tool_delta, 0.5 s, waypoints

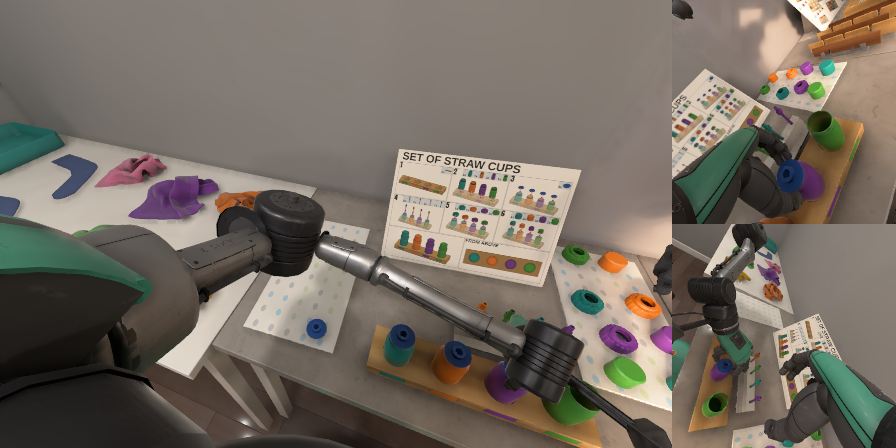R 439 290 168, 2 100 3, -64 -1 77, 65, tips 15 7 125, 24 87 126, 7 86 125, -10 40 66, -21 39 60. L 311 498 169, 1 100 0, -77 1 -64, 43, tips 15 -12 125, 24 -70 126, 6 -69 125, -10 -42 58, -22 -41 52. Base. Head 28 42. Camera 613, 0 69 73, 100 1 0

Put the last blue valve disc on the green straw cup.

R500500500500500500501t500500500i500501500m500500500r500500499l500500500 L500500500500500500529t500510500i500481500m500482500r500503505l500501503 B500500500
